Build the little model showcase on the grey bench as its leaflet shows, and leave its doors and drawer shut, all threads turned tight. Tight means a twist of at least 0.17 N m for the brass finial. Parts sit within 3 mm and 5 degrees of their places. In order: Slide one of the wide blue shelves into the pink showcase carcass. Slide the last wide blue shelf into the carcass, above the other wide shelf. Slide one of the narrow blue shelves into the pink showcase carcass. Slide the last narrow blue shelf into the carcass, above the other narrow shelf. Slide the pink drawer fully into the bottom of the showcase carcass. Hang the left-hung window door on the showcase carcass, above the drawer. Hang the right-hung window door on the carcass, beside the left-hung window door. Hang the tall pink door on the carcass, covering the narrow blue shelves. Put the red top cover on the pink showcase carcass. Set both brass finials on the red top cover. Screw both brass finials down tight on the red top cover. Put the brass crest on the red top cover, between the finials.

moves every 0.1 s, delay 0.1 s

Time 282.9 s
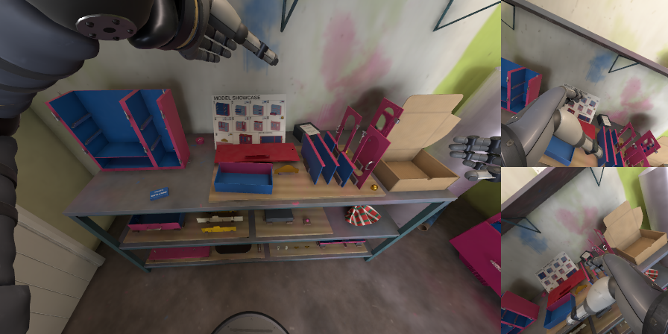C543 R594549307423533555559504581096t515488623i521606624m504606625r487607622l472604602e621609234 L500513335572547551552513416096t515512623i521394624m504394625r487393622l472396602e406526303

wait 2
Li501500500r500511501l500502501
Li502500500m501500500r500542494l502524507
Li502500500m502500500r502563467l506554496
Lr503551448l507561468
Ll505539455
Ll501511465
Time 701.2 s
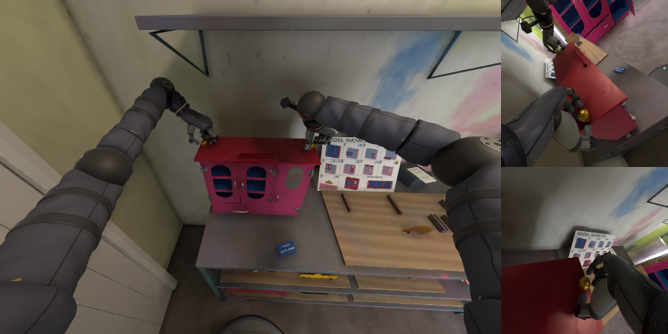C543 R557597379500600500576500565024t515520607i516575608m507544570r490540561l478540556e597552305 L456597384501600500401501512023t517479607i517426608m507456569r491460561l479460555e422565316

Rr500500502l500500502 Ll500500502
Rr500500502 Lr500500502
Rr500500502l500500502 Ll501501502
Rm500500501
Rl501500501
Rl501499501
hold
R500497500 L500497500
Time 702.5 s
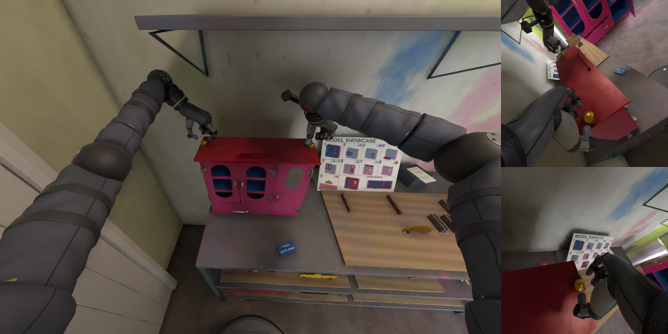C543 R557589379500600500576500565023t516520607i516573608m507544574r490540566l479539560e596549305 L456589384501600500401501512023t516479606i517426608m507456574r491460566l479461559e423561317

R500483500 L501483500
R500489501 L500488500
R500494500 L500494500
hold
hold
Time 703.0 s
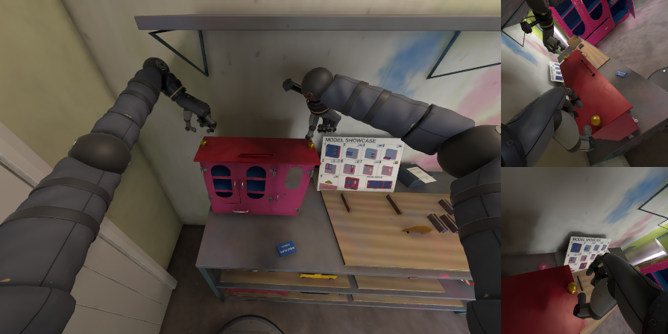C543 R558584379500600500576500565023t516520607i516573608m507544574r490540566l479539560e596546305 L456584384501600500401501512023t516479606i517426608m507456574r491460566l479461559e425557317

hold
R500504500500492501500 L499504500500493501500
R501508500500484501500e515503492 L499508500501485501500
R501512500500481500500e517503490 L499512499501481500500
R500514500500481500500e516507491 L499513499500481500500e474521489
R500515500500481500500 L499515499500481500500
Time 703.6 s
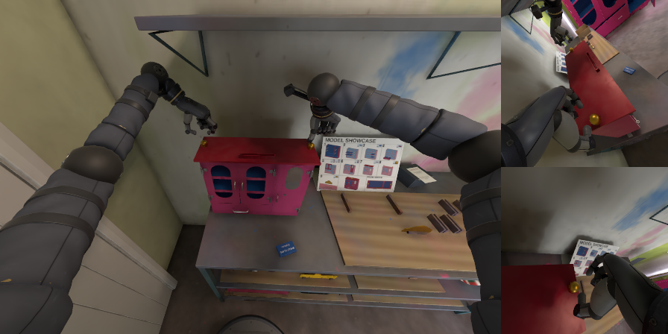C543 R558588379500600500559500581023t516520607i516573608m507544574r490540566l479539560e602549302 L455588385500600500401500490023t516479606i517426608m507456574r491460566l479461559e414566313

R501514501501481501500 L500514499500481500500
R501513501501481501500 L500514499500481499500
R500512500500481500500 L500511500500481499500
R500509500500481500500 L499509499500481500500
R500507500500481500500 L499508499500481500500
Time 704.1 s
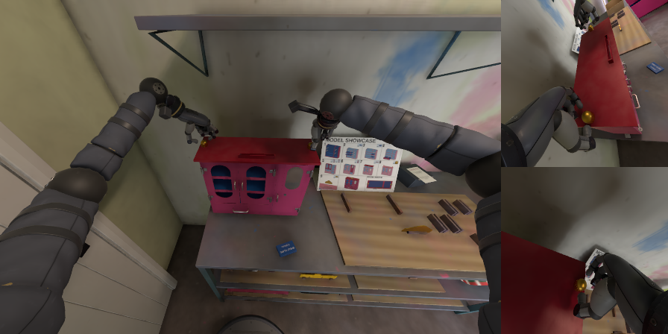C543 R558595379500600500526500596023t516520607i516573608m507544574r490540566l479539560e609554297 L455595384500600500410500455023t516479606i517426608m507456574r491460566l479461559e405575307

R500505500500481500500 L499506499500481500500
R500503500500482501500e508501493 L500503500500482500500
R500502501500489501500 L500501500501489500500
hold
hold
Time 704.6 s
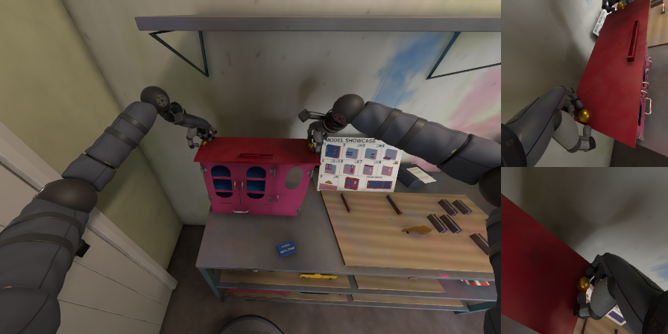C543 R558597380500600500499500600023t516520607i516573608m507544574r490540566l479539560e612555295 L455597384500600501426500433023t516479606i517426608m507456574r491460566l479461559e401578304

R500500500t501505500i501496500 Lt500496500i500504500
Ri501495500 Lt501495500i500505500
Ri501495500 Li500505500
Rt500502500i500495500 Li501505500
Ri500495500 Lt500499500i501505500
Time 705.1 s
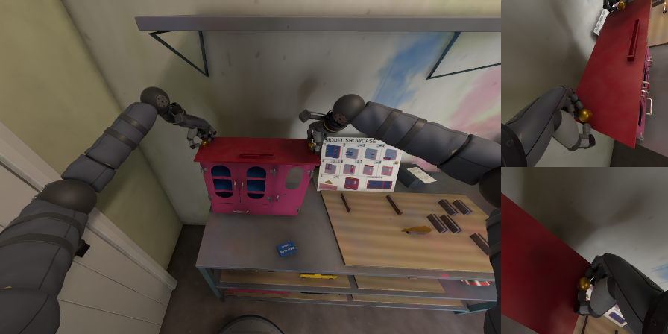C543 R558597380499600500499500600016t517525607i517568608m507544574r490540566l479539560e612555294 L455597384500600501426500433015t517475606i517432608m507456574r491460566l479461559e401578304

Rt500502499i500495500 Lt500499500i501505500
Rt500503500i500498500 Lt500497500i499500500
Rt501504500i500501500 Lt500496500i499499500
Rt501503499i501496498 Lt500496500
Rt501510495i502488494m500500497r500500498l500500498 Lt500498499i501504499
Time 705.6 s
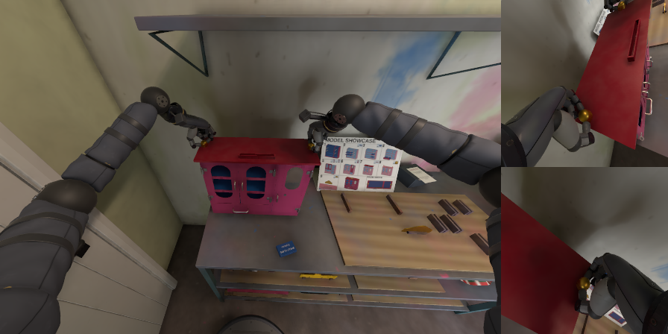C543 R558597379499600500499500600012t517528607i517565608m507544574r490540566l479539560e612555294 L455597384500600500426500433011t517471607i517434608m507456574r491460566l479461559e401578304

Rt502516492i504481490r500500497l501500497 Lt501493496i502511495m500500497r500499498l500500498
Rt502517491i504481489m500500497 Lt501491495i502513494r500500497
Rt502519491i504480489m500500497r500500497l501501497 Lm500500497l501500497
Rm500500497r500500497 Lt501489496i502512495m500500497r499500497
R499500499501501500500m500500497l500500498 L500499499500501500500t501488495i502513494m500500497r500500497l501499498
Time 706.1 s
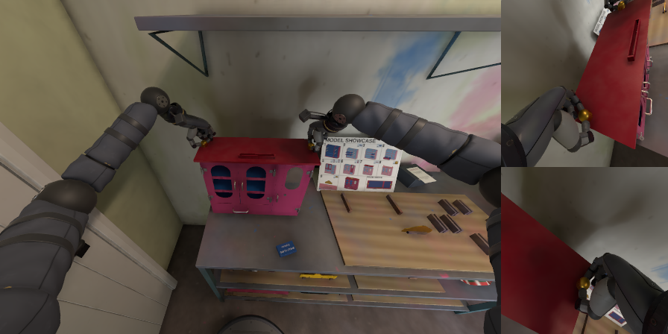C543 R558597379499600500499500600010t518529606i518563608m507544570r490540562l479539556e612555294 L455598384500600500426500433009t517470606i518436607m507456571r491460563l479461557e401578304

R499500499500508500500t502519490m500500497r500500497l500500498 L500499499500508500500t502487494i503514493m500500497r500500497l500500498
R499501499500515500500 L500500500500515500500t502486493i503515492m500500497r500500497l500500498
R499501498500519499500m500500497r500501497l500501498 L500500499499519500500t501484492i503517491m500500497l500500498
R500501498500520499500 L501500499499520500500t500482491i504519489m500500497r500499497l500499498
R500501499500519500500m500500497l500501498 L501500498500520500500t500481491i504520488m500500497l500499498
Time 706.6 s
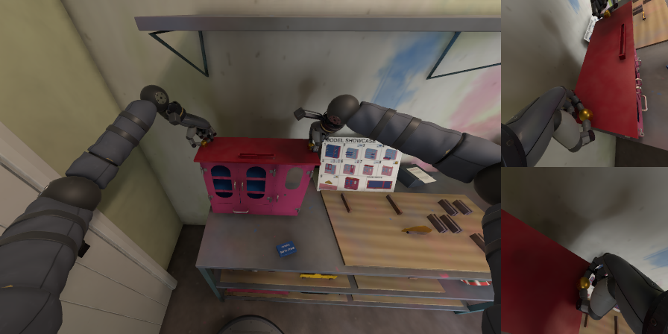C543 R558597379500600500521500598009t514529606i519563608m507544566r491541558l479540553e609554297 L455597385500600500413500450008t519469606i517435608m507456566r490460559l479460553e406576307

R500500499500520500500m500501498r499501498 L502500497500520500500m500499498
R500500498500520500500 L502500496500521501500m500499498r499499499l500499499
R499500498500520500500e487495509 L503501495499521500500t500483491i504521487
R499500498500520500500t509519490r500502499l500501499 L503501494499521500500
R499500498500520500500 L503501493500522501500r500498499l500499499
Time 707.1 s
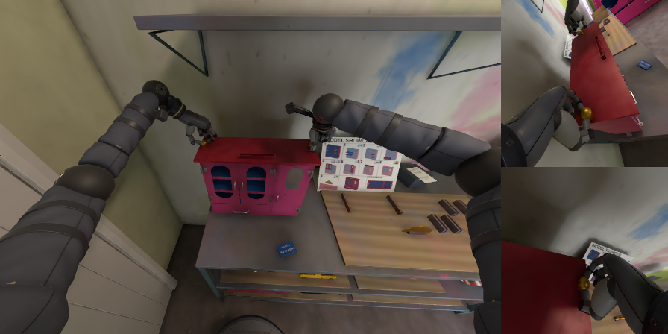C543 R558597378499600500551500586009t512530606i519563608m507545563r490542556l478541551e605553300 L455597385500600500402500479007t520468606i518435609m507455563r490459557l478459551e412572310

R498500498500520500500 L502500492500522501500
R497500499500519499500t508515494i502485492 L501500491499520501500t501487493i503515491r500499500
R496500499500512499500t503505498i500495498r500499500 L501500490499513500500t500496498i501505498r500501500l500501500
Rt501499500i500501500 L500500489t500502500i500498500l500501501
Rt502497499i500503500 Lt501504502i499496501r500501500
